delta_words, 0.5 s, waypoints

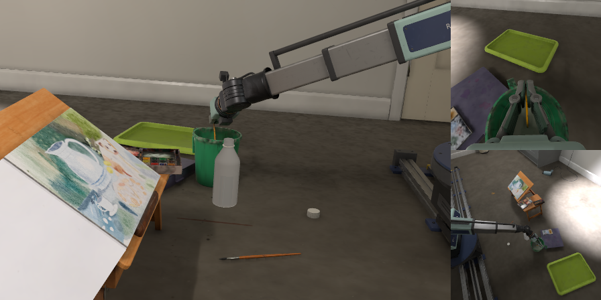R -4 431 1687, -24 51 82, 96 0 28, 2. Base. Camera 614, 2 30 95, 100 -7 0

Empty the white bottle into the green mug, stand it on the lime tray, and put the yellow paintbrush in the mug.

R right 1 down 8 near 1 tipaway 0 open 24 B500500500
